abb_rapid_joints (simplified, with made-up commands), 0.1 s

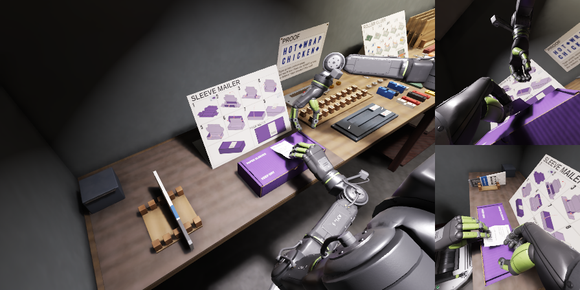R joints 72 52 -77 86 110 -70 -15, 463 -201 963, -45 12 -88, 59 78 -20, 30, tips 15 24 124, 21 69 126, 4 69 125, -12 70 121, -27 72 110. L joints 16 -4 -79 84 -84 -78 90, 418 -127 912, 89 0 -46, -46 1 -89, 0, tips 15 -41 124, 20 -51 125, 4 -53 125, -13 -47 122, -27 -50 109. Torso joints 468. Base. Camera 71 380 1495, 64 -34 -69, -53 -85 -7
T_ROB_R: MoveAbsJ [71.9,52.0,-76.9,86.2,109.5,-70.5,-14.7], v10, fine, tool0;
T_ROB_R: g_MoveTo 29.8;
T_ROB_R: Set_thumb [15.0,24.2,124.5];
T_ROB_R: Set_index [20.7,68.8,125.8];
T_ROB_R: Set_middle [4.3,69.0,125.5];
T_ROB_R: Set_ring [-12.2,69.7,121.5];
T_ROB_R: Set_little [-27.1,71.8,109.5];
T_ROB_L: MoveAbsJ [16.5,-3.9,-78.7,84.2,-84.0,-78.2,90.1], v10, fine, tool0;
T_ROB_L: g_MoveTo 0.0;
T_ROB_L: Set_thumb [15.0,-41.1,123.6];
T_ROB_L: Set_index [20.3,-51.4,125.2];
T_ROB_L: Set_middle [4.3,-53.3,124.5];
T_ROB_L: Set_ring [-12.9,-47.3,121.7];
T_ROB_L: Set_little [-27.5,-49.7,109.2];
Set_torso [467.7];
Set_base [0.0,0.0,0.0];

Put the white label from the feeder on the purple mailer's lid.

T_ROB_R: MoveAbsJ [71.8,52.0,-76.9,86.1,109.5,-70.4,-14.9], v10, fine, tool0;
T_ROB_R: g_MoveTo 29.7;
T_ROB_R: Set_little [-27.1,71.6,109.5];
T_ROB_L: MoveAbsJ [17.9,-3.6,-81.0,82.1,-82.3,-80.0,92.5], v100, fine, tool0;
T_ROB_L: Set_thumb [16.9,-50.1,120.5];
T_ROB_L: Set_index [20.2,-44.1,121.9];
T_ROB_L: Set_middle [4.7,-49.9,122.8];
T_ROB_L: Set_ring [-12.9,-47.2,121.7];
Set_torso [468.9];
Set_base [0.2,0.1,0.0];
